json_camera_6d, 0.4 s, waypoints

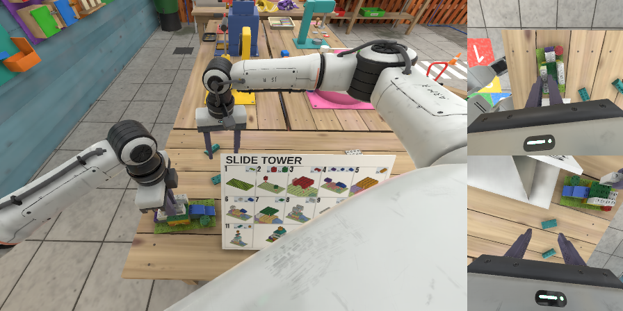R -33 -7 609, 0 64 77, -99 9 -8, 70. L -171 143 518, 0 64 77, -13 -76 63, 15. Base. Head -29 50. Camera 611, 0 -64 -77
{"right": {"position": [-0.033, -0.007, 0.609], "rotation": [0.121, 0.762, -0.636, -0.993, 0.090, -0.081], "gripper": 0.070}, "left": {"position": [-0.171, 0.143, 0.518], "rotation": [-0.992, 0.098, -0.084, -0.129, -0.763, 0.633], "gripper": 0.015}, "base": [0.000, 0.000, 0.000], "head": [-0.502, 0.876]}

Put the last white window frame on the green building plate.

{"right": {"position": [-0.033, -0.008, 0.609], "rotation": [0.121, 0.762, -0.636, -0.993, 0.090, -0.081], "gripper": 0.070}, "left": {"position": [-0.170, 0.161, 0.540], "rotation": [-0.992, 0.097, -0.084, -0.129, -0.764, 0.632], "gripper": 0.000}, "base": [0.000, 0.000, 0.000], "head": [-0.502, 0.876]}
